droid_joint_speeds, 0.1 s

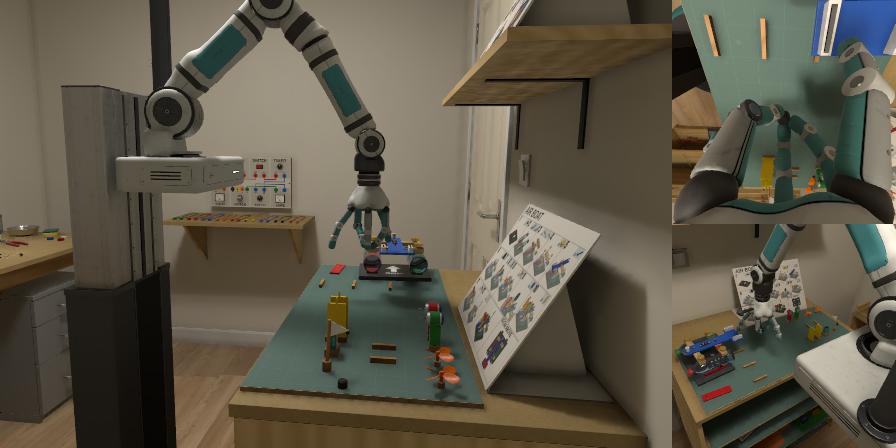R joints -9 36 113 -1 30 61, 533 76 1007, 0 -1 -100, 63 -78 1, 11, tips 0 -13 146, 89 -29 145, 8 11 146, -8 11 146, -89 -29 145. Torso joints 861. Base. Camera 601 -1149 1245, -12 98 -15, 99 12 1

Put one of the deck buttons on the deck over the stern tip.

[-0.45, 0.31, -0.61, 0.01, 0.33, -0.01, 1.00, 0.000, 0.000, 0.000, 0.000, 0.000, 0.000, 0.000, 0.000, 0.000, 0.000, 0.000, 0.000, 0.000, 0.000, 0.000, 0.000, 0.000, 0.000, 0.00]
